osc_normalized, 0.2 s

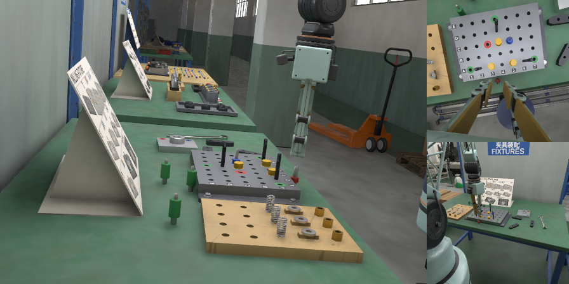R 590 135 98, 2 -1 -100, -30 -95 0, 34. Camera 944 1317 351, -12 -97 -22, -99 10 10

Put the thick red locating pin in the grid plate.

[-0.041, 0.015, -0.079, -0.002, 0.004, 0.052, 0.62]
